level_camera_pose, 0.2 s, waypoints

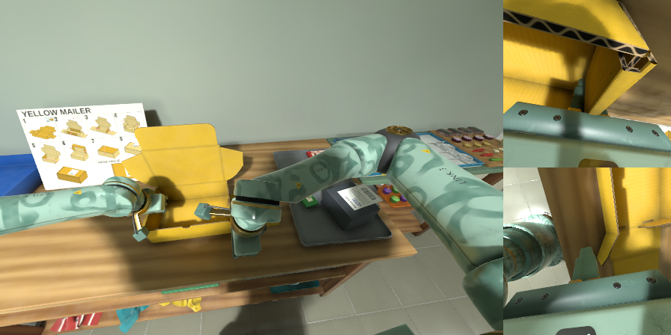R -39 420 188, -23 96 13, -14 -16 98, 0. L -314 493 324, -5 90 43, -99 1 -14, 9. Base. Head -13 42. Camera 515, 0 68 74, 100 0 0
R490605297477596513486484598000 L422623331495590543401501486009 B500500500 E500500

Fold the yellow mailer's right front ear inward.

R490615298477596513486484598000 L422624331495590543401501486000
